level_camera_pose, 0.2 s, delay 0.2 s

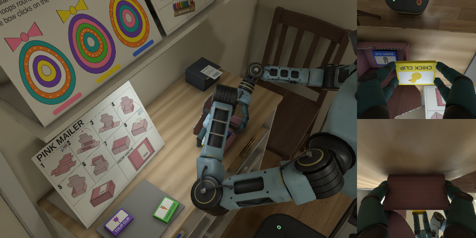R 195 1029 950, -46 58 -67, 82 0 -57, 102, tips 19 -59 132, 19 59 133, -19 59 132, -19 -61 132. L 106 951 796, -13 99 8, -56 -1 -83, 74, tips 19 44 131, 19 -46 131, -19 -45 131, -19 45 132. Base. Camera 1066, 0 73 68, 100 1 0
R549757487454558433582500443102t500500500i500500500m500500500r500500500 L527738449487599508444499417074t500500500i500500500m500500500r500500500 B500500500

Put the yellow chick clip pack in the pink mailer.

R549758487453557433582501443087t499534503i500447498m500456501r500534504 L538746471486599509444500417059t500489500i500516500m500517500r500484500
